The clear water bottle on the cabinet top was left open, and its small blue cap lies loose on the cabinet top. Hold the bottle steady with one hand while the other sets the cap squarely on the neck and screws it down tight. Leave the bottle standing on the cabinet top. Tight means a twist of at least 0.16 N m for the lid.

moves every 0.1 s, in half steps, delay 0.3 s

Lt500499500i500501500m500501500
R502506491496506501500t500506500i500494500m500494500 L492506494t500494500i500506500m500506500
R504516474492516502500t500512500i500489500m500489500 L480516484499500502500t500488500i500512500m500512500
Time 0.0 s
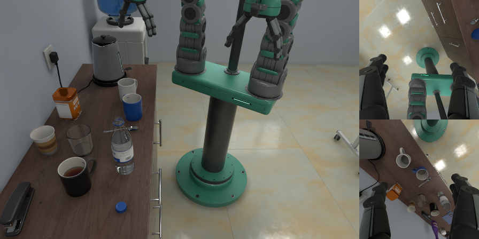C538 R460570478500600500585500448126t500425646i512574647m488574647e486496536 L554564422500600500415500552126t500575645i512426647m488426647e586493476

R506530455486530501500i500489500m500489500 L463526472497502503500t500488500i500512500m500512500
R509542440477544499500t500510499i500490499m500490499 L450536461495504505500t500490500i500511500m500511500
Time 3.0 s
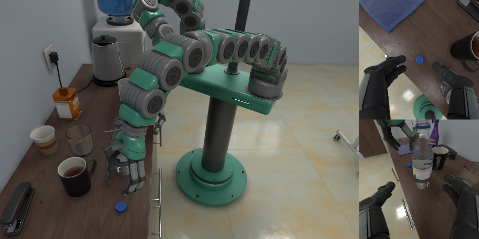C538 R470631408464538415408499538100t500441645i512558646m488558646e465564506 L465634350475592471425500566054t500536645i512465646m488465646e525565417

L500500500
hold
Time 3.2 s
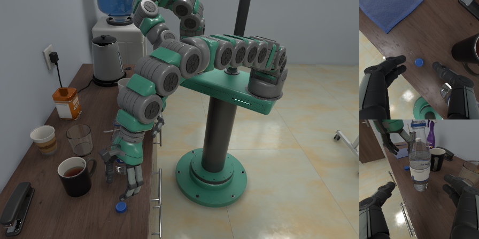C538 R469632407462535414409500541100t500441645i512558646m488558646e466566504 L464635349475592471425500566054t500536645i512465646m488465646e525567417

Rt500502500i500499500m500499500
R496502493498502500500t500503500 L500504500
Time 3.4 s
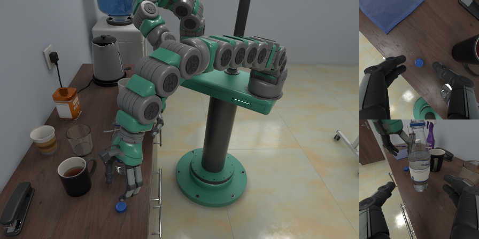C538 R469632407462534414409500541100t500441645i512558646m488558646e466567504 L464635349475592470425500566054t500536645i512465646m488465646e525567417

R490506484493502504500t500507501i500496501m500496501 L500510500
R484512469487500507500t500503500i500497500m500497500 L500518502501500498500
R478518458481500508500t500502500 L499522502
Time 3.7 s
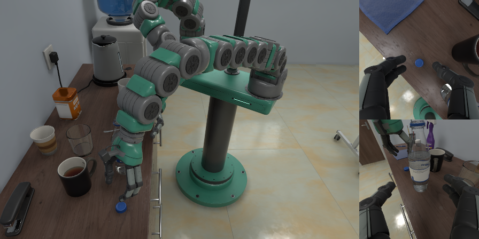C538 R469632407462534414409500541099t500441645i512558646m488558646e466567504 L464635349475592470425500566054t500536645i512465646m488465646e525567417

R474520449478500509500t500505500i500494500m500494500 L499528502501500498500
R473520445474500512500t500499500i500499500m500499500 L500532502503500495500
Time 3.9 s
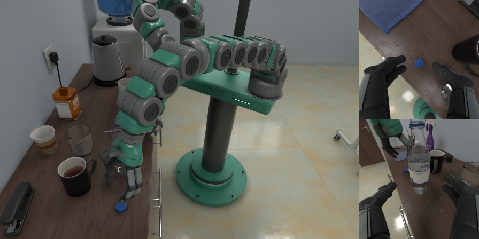C538 R467633405461531413409500541094t500445646i512556647m488556647e466568502 L464636349475592470425501566054t500536645i512465646m488465646e525567417

R472522441474500512500t500501500i500497500m500497500 L500534500503500495500
R471518439474500512500t500498500i500501500m500501500e519550432 L499536502503500495500
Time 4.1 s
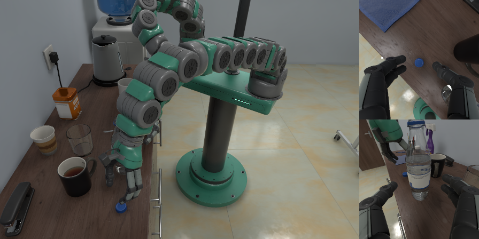C538 R464635398460521411409500541090t500446645i512554647m488554647e464577497 L464640350476593471425501566054t500536645i512465646m488465646e524570416

R476516442481500508500e529530430 L499534502503500495500
R479506445487500507500 L499528502
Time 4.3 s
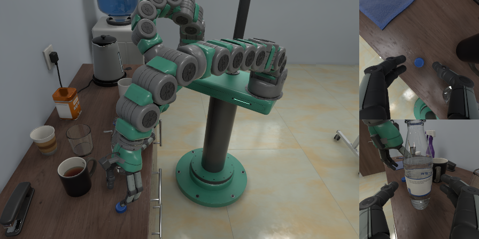C538 R461637392459511409409500541089t500446646i512552647m488552647e465584492 L464643350477593472425502566054t500536645i512465646m488465646e523572416

R481504455 L500522500501498498500
R483500465 L500516500501500498500
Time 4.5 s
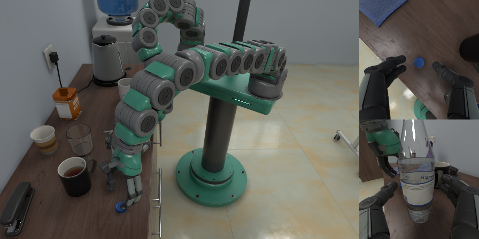C538 R458638386459503409409500541089t500446646i512552647m488552647e467587484 L464647350479594473425502566054t500536645i512465646m488465646e522576415

R490500476 L500512500501500498500
R492500483 L500506500
